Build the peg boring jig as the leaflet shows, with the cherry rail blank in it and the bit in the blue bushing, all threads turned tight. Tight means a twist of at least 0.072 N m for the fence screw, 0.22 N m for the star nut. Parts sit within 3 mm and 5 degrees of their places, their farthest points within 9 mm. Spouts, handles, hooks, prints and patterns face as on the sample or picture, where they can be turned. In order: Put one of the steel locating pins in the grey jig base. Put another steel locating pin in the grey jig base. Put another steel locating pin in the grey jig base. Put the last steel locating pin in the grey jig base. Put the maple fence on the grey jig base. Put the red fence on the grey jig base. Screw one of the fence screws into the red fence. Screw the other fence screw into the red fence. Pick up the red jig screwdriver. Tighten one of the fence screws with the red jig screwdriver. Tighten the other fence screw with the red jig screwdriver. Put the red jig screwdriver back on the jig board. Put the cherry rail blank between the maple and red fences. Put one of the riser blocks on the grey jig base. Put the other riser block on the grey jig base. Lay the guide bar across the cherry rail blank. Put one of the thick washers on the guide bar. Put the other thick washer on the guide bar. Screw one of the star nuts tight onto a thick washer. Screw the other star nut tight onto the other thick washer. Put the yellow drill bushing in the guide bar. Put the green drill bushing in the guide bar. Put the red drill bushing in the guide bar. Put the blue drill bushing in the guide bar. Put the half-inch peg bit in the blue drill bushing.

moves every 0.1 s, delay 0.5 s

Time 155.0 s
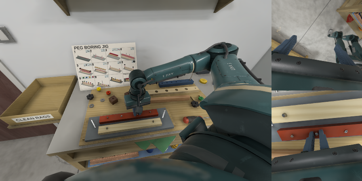C542 R503617335499600500408500460015e576545342 L363562206501600500581500559110e405521146 E464542

R500500500500442500500 Le499502500
R500500500500442500500
R500500500500443500500e500497500
R500500500500443500500
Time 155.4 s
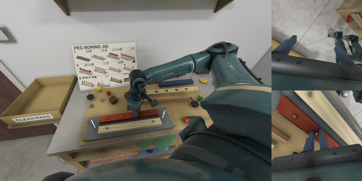C542 R503617335500600500468500405015e576545342 L363562206500600500581500559110e405521146 E464542

R500500500500443500500
R500501500500443500500
R500500500500443500500e499496500
R500500500500443500500
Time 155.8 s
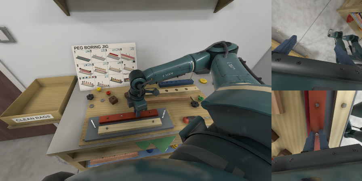C542 R503617334500600500548501413015e576544342 L363562206500600500581500559110e405522146 E464542

R500500500500442500500
R500500500500442500500
R500500500500443500500
R500500500500443500500e499496500
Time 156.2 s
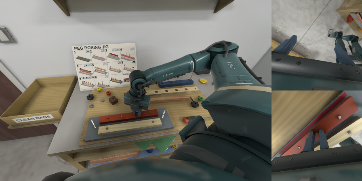C542 R503618334499600500597501477015e575544342 L363562206500600500581500559110e405522146 E464542

R500500500500443500500
R500500501501446500500
R500500500500466500485
R500500500500487500500
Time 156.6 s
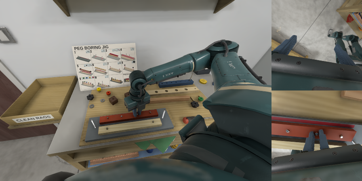C542 R503618334499600500582501557015e575543342 L363562206500600500581500559110e405522146 E464542

R500500500
hold
hold
hold
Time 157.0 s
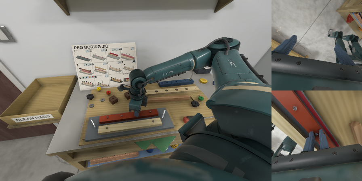C542 R503617334499600500516500599015e575541342 L363561206500600500581500559110e405522146 E464542

R500501500500523500500
R500501500500546500500e500500500
R500501500500557500500
R500500500500558500500
R500500500500557500500e500501500
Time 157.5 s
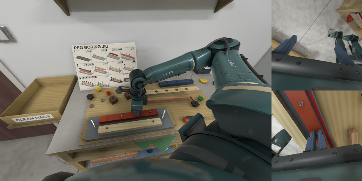C542 R503617334499600500504500600008e575541342 L363561206500600500581500559110e405522146 E464542

R500500500500557500500
R500500500500557500500
R500500500500557500500e500501500
R500500500500557500500
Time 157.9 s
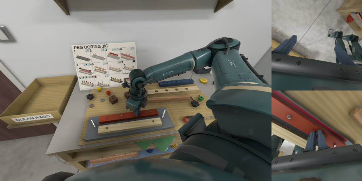C542 R503616334499600500563500578008e575541342 L363561206500600500581500559110e405522146 E464542

R500500500500557500500
R500500500500558500500e501501500
R500500500500558501500
R500500500500557501500
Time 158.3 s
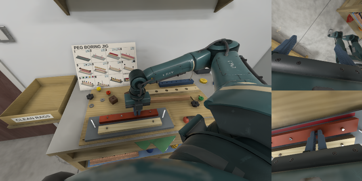C542 R503617334499600501600501507008e575542342 L363561206500600500581500559110e405522146 E464542

R500500500500557500500
R500500500500557500500e499501499
R500500500500558500500
R500500500500558500500
